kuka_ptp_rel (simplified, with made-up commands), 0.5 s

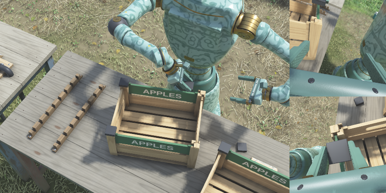R joints 104 12 -85 88 -85 75 -57, 447 116 256, -20 60 -78, 95 31 -1, 42. L joints -13 63 32 115 -73 101 -97, 343 311 230, 4 -95 -31, -99 -8 11, 110. Torso joints 280. Base. Camera 1374 426 1553, -49 -29 -82, -48 88 -2

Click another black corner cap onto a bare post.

R: PTP_REL {A1 -0.11, A2 -1.36, A3 0.13, A4 -1.30, A5 0.09, A6 -0.13, A7 0.02}
R: GRIP(32.2)
L: PTP_REL {A1 -0.02, A2 0.00, A3 0.00, A4 -0.09, A5 0.00, A6 0.07, A7 -0.10}
